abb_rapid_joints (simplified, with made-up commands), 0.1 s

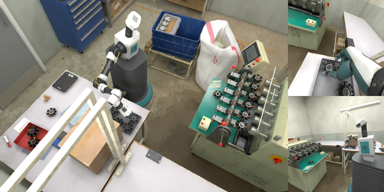R joints 37 63 95 77 -81 13, 534 -467 934, 0 31 -95, 100 1 0, 25, tips 15 19 124, 15 75 126, 6 43 75, -10 40 66, -22 39 59. Torso joints 222. Base. Camera 1167 -946 2469, -37 38 -85, 71 70 0
MoveAbsJ [36.7,62.8,94.8,77.0,-81.1,12.6], v10, fine, tool0;
g_MoveTo 25.0;
Set_thumb [14.9,19.0,124.2];
Set_index [15.0,75.0,125.6];
Set_middle [6.0,43.1,74.7];
Set_ring [-9.7,39.8,66.2];
Set_little [-21.6,39.0,59.3];
Set_torso [222.3];
Set_base [0.0,0.0,0.0];

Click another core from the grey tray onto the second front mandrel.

MoveAbsJ [38.2,60.2,89.5,80.9,-83.8,-0.9], v300, fine, tool0;
g_MoveTo 25.1;
Set_thumb [14.9,19.1,124.4];
Set_index [14.9,75.1,125.6];
Set_middle [6.0,43.1,74.9];
Set_ring [-10.4,40.5,66.0];
Set_little [-21.1,38.3,59.7];
Set_base [0.1,0.0,0.0];
